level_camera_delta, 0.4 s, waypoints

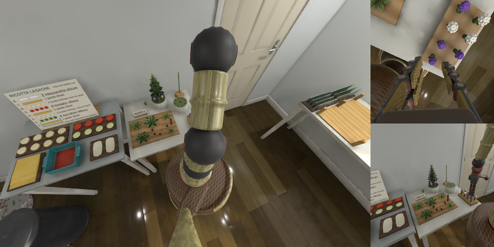R 84 817 491, 0 100 0, 65 0 76, 37. Base. Camera 959, 0 86 51, 100 0 0

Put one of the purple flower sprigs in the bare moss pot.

R500503500500500500501 B500500500
